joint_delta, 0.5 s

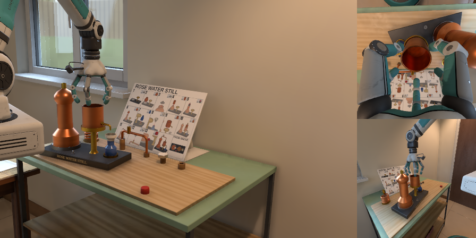R joints -35 20 106 0 54 -13, 481 291 251, 1 0 -100, 67 74 1, 93, tips 0 -55 147, 52 -17 147, 32 44 147, -32 44 147, -52 -17 147. Torso joints 774. Base. Camera -105 -936 492, 62 75 -23, 78 -63 3

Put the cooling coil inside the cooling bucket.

R483616308500576517460t500521500i480507500m488482500r513482500l520507500 B500500500
